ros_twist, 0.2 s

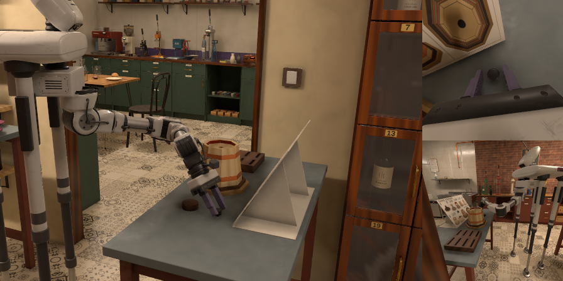R 709 -262 24, 45 -35 -82, -61 -79 0, 42. Base. Camera 562 -1429 587, 10 96 -27, 100 -9 3

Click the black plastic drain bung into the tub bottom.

twist: {linear: {x: 0.000, y: 0.000, z: 0.000}, angular: {x: 0.00, y: 0.00, z: 0.00}}
gripper: {position: 0.002}
cmd_vel: {linear: {x: 0.000, y: 0.000}, angular: {z: 0.00}}
